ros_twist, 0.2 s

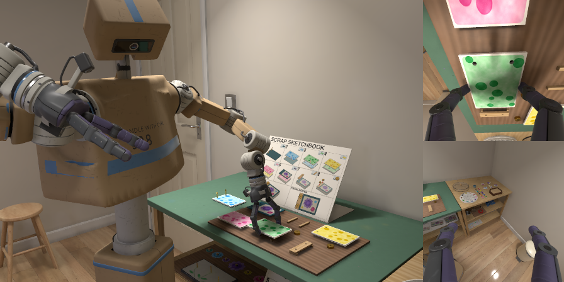R 319 -412 481, 80 28 -53, 40 -91 13, 126, tips 0 -74 146, 0 74 147. L 341 314 42, 27 -15 -95, 47 88 0, 85, tips 0 52 146, 0 -49 147. Base. Camera 638 -857 597, -39 90 -20, 92 39 -3

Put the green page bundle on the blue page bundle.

right_twist: {linear: {x: 0.000, y: 0.000, z: 0.000}, angular: {x: 0.00, y: 0.00, z: 0.00}}
right_gripper: {position: 0.126}
right_thumb: {thumb_x: 0.000, thumb_y: 0.000, thumb_z: 0.000}
right_index: {index_x: 0.000, index_y: 0.000, index_z: 0.000}
left_twist: {linear: {x: -0.084, y: 0.098, z: 0.101}, angular: {x: 0.00, y: 0.00, z: 0.00}}
left_gripper: {position: 0.070}
left_thumb: {thumb_x: 0.000, thumb_y: 0.000, thumb_z: 0.000}
left_index: {index_x: 0.000, index_y: 0.000, index_z: 0.000}
cmd_vel: {linear: {x: 0.000, y: 0.000}, angular: {z: 0.00}}
